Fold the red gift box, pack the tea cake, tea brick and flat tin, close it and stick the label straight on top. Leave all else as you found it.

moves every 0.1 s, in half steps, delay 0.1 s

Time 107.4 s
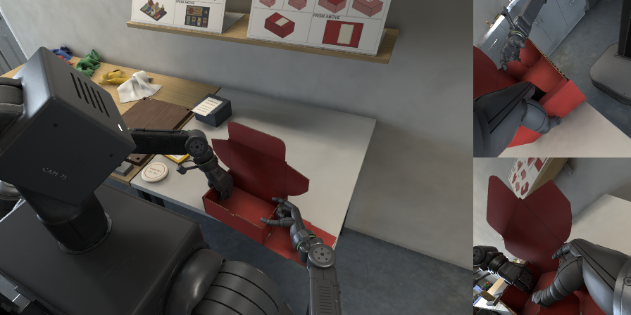C543 R509682389412507546546501589046t514500604i513580605m505536562r492534556l482533550e524671276 L469695414484598512421479557004t513470604i517454604m503453604r490453602l477454591e391628411

Ri496500500 Lm500505498r500503499l500501500
L499518502504500506500t504470485i499513495m500506498
Rt478499495 Lt504469483i499514494
Rt478499495 Ll500501500
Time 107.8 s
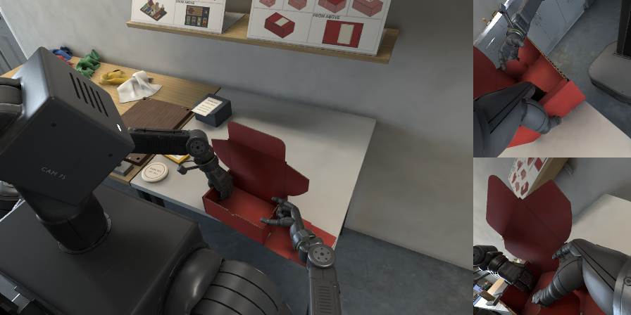C543 R509682389412507546546501589046t514499604i513581606m505536563r492534556l482533550e524671276 L469695414483598513421479557004t513470604i517453604m503453604r489453602l477454592e391627411

Ri497500499
Rt479498496
Rt480498496
Rt481498497 Lt504470484i497513494
Rt482498497i497500500m500501500
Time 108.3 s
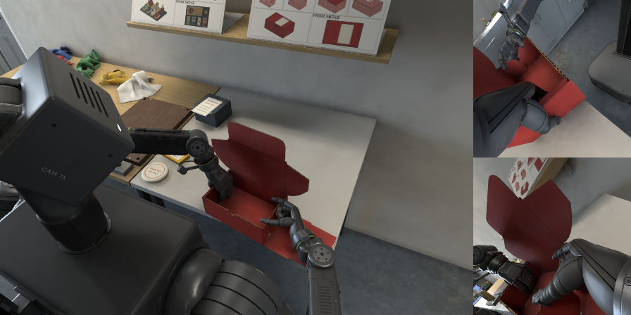C543 R509682389412507546546501589047t514499604i513580605m505536563r492534556l482533550e524671276 L469695415484598513421479557004t513470603i520454604m503453604r489453602l477455592e391627411

R500508500t483498497 Lt504471485
R500494500 Le510496502
R503484497i497499500 Lt504470484
R510478493
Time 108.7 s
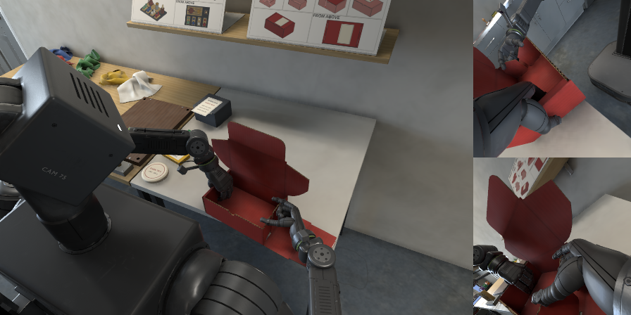C543 R509682389412507546546501589047t514499605i512581606m505537562r492534556l482533550e525671276 L469695414483598513421479558004t513470603i517453604m503453604r489453602l477455592e391627411

R529484476501500494500t487497497i500502500
R557494449498500479500t492497498i502507499m500499500
R583502426495502467500i503508498e544452434
R598508411492502459500t498498499
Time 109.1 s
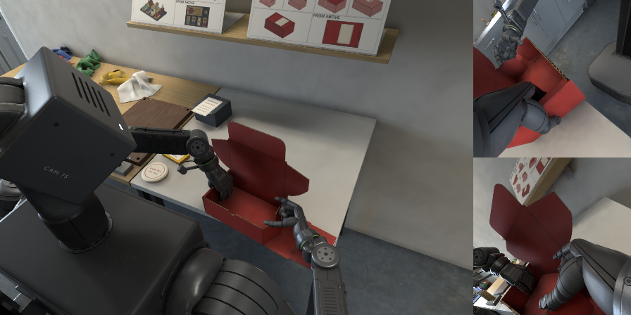C543 R512679386412510546547500589049t502498603i511583605m505537563r492534556l482533550e528668272 L469695414483598513421479558004t513469603i517453604m503453604r489453602l477455592e391627411

R587508421493500464500t500498499i501503499
R557504447494500475500t504498500
Rt506498501
Rt510495502
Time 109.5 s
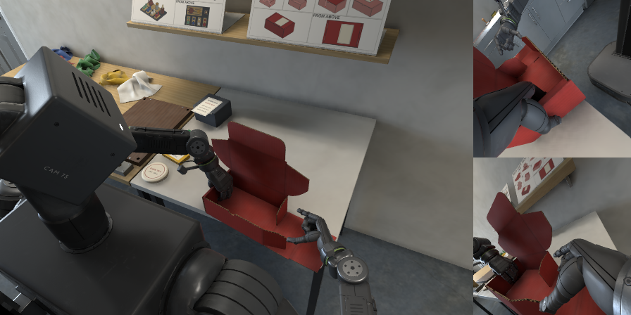C543 R526681373416529546547494588053t502496602i513587605m505536563r492534556l482533550e535660261 L469695414483598513421479558004t513470603i517453604m503453604r489453602l477455592e391626411

Rt509494501
hold
R502502501
hold
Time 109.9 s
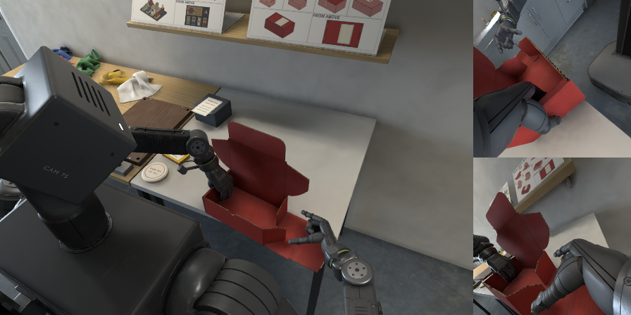C543 R527681372417530546547494588059t512490603i513588604m505536563r492534556l482533550e535659261 L469695414483598513421479558004t513470603i517453604m503453604r489453602l477455592e391626411

hold
R502504501
hold
hold
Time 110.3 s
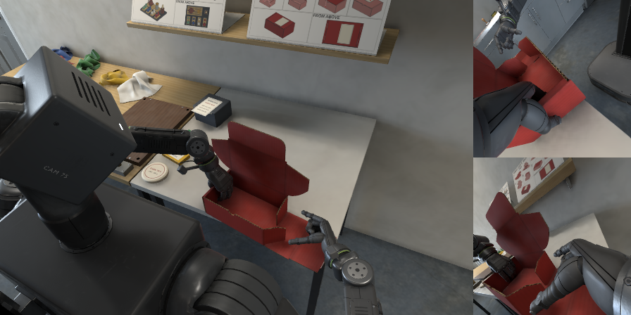C543 R527681372417530546547494588059t512490603i513588604m505536563r492534556l482533550e535659261 L469695414483598513421479558004t513470603i517453604m503453604r489453602l477455592e391626411

R502502501
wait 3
Ri501502500m500501510r500499504l500500501
Ri503502500m499508527r499501521l501497511
Ri504501500m498532540r497523542l499508532
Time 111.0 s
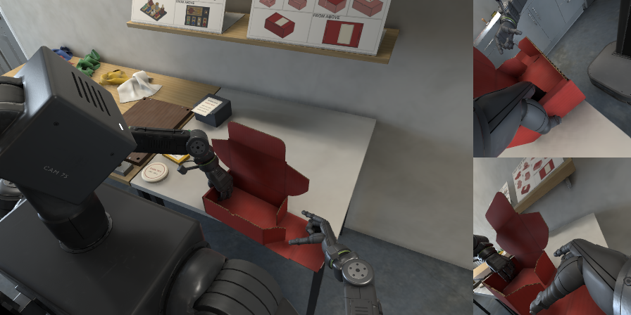C543 R527681372417530546547494588060t512490603i514589604m505537573r492532562l482532553e535660261 L469695414483598513421479558004t513470603i517453604m503453604r489453602l477455592e391626411

Ri504500500m498551532r498549542l495535539
Rm499545516r499550526l493553525
Rm500524502r500532507
Rm500509499r500516498l499525495
